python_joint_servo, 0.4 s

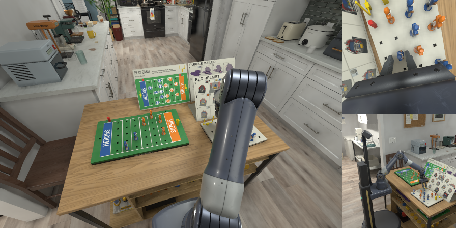R joints 30 47 76 -22 47 70, 514 -331 102, 3 -34 -94, -100 -7 -1, 34. Torso joints 476. Base. Head -14 44. Camera 21 132 726, 70 -18 -69, -25 -97 0
arm.servo_j([0.519, 0.828, 1.318, -0.390, 0.827, 1.224])
arm.gripper.move(0.034)
torso.move(0.476)
base.move(0.000, 0.000, 0.000)
head.move(-0.252, 0.761)

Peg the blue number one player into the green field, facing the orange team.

arm.servo_j([0.520, 0.900, 1.330, -0.424, 0.749, 1.271])
